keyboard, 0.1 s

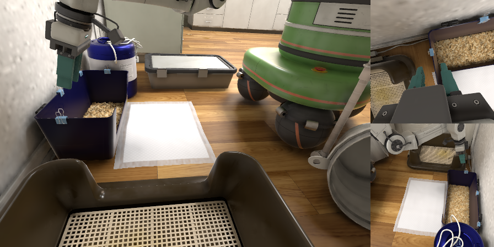R -261 173 453, -31 95 -3, -12 0 99, 36. Camera 437, 3 52 85, 100 -6 0

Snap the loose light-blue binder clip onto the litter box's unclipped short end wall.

esc
